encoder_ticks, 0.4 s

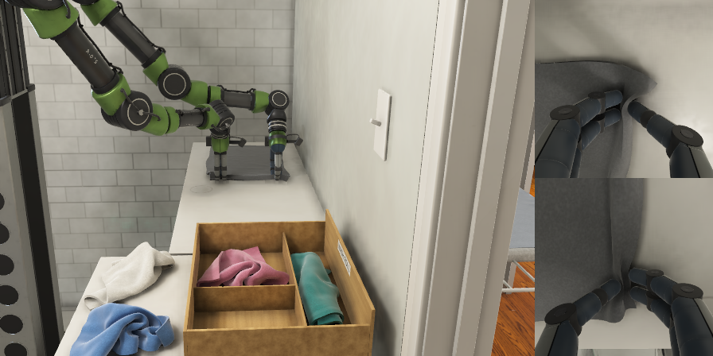R joints -46 29 56 35 -55 123, 464 264 18, 1 6 -100, 0 -100 -6, 9, tips 0 -12 145, 12 14 147, -12 14 147. L joints 9 34 49 36 -90 78, 651 257 18, 0 5 -100, 0 -100 -5, 6, tips 0 13 146, 12 -10 147, -12 -10 147. Torso joints 695. Base. Camera 494 -1484 602, 7 94 -32, 100 -7 1
1521,2378,2681,2445,1417,3453,9,0,-12,145,12,14,147,-12,14,147,2154,2435,2603,2462,1029,2935,6,0,13,146,12,-10,147,-12,-10,147,695,0,0,2048

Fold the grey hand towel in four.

1516,2390,2654,2447,1429,3449,0,0,-7,146,12,5,147,-12,5,147,2160,2439,2590,2463,1030,2925,0,0,7,145,12,-2,146,-12,-1,146,694,0,0,2048
